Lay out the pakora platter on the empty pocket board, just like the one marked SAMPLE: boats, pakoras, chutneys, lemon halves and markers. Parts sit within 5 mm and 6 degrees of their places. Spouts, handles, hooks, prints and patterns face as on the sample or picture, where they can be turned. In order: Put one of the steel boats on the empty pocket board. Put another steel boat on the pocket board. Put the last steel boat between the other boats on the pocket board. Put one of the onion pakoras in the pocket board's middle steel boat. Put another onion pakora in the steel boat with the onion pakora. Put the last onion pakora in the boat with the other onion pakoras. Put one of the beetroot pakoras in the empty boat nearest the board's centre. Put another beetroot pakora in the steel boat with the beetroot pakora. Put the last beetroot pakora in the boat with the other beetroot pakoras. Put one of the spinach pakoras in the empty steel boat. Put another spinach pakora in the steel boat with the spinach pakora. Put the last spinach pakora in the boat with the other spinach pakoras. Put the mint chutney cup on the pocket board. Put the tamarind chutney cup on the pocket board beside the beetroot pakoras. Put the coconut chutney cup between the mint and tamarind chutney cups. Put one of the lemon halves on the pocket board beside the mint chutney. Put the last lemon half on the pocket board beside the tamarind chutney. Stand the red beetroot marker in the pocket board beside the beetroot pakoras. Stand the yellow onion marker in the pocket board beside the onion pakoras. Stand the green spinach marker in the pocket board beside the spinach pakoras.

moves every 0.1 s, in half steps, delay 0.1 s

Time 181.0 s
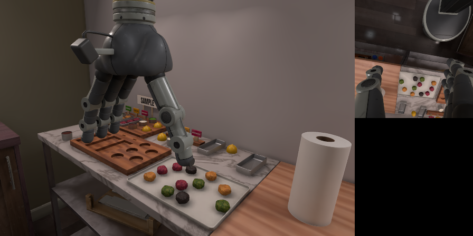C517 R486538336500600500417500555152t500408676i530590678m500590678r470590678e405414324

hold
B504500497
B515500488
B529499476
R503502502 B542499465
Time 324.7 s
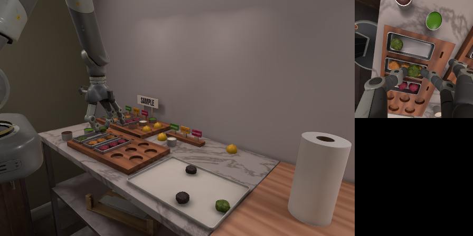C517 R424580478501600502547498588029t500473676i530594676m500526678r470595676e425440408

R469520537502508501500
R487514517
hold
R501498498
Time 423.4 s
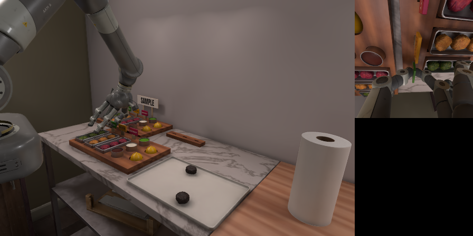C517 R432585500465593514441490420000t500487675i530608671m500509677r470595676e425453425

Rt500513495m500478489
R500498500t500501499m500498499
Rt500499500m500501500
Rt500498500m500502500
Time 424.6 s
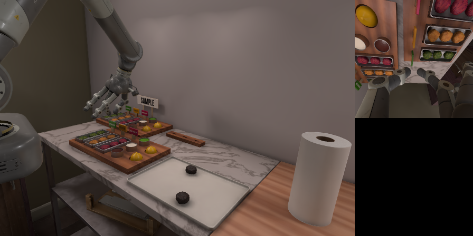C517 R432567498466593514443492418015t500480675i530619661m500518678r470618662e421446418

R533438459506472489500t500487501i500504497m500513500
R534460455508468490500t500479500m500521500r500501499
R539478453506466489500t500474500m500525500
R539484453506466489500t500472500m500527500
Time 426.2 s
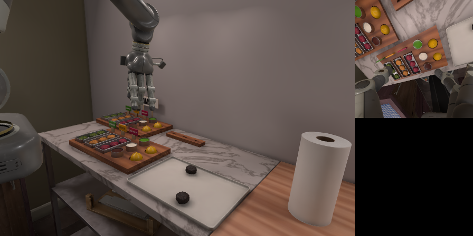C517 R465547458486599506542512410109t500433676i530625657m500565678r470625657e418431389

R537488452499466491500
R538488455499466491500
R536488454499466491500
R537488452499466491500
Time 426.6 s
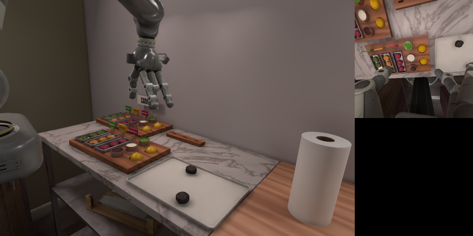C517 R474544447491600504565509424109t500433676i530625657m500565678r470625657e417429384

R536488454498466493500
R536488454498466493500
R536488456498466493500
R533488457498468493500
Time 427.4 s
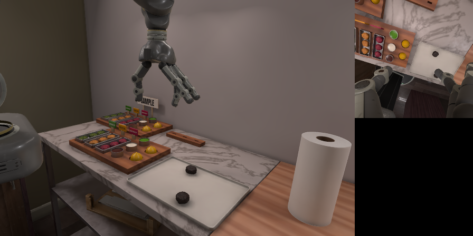C517 R487539430500600500591500459109t500433676i530625657m500565678r470625657e415428378

hold
hold
hold
hold
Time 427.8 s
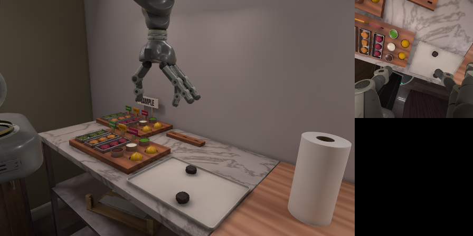C517 R487540430500600500591500459109t500433676i530625657m500565678r470625657e415428378

hold
hold
hold
hold
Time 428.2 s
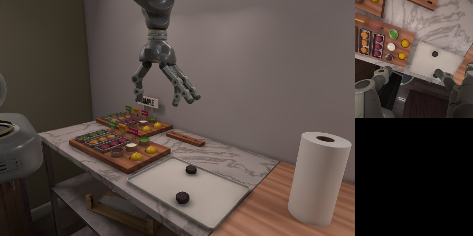C517 R487540430500600500591500459109t500433676i530625657m500565678r470625657e415428378

done
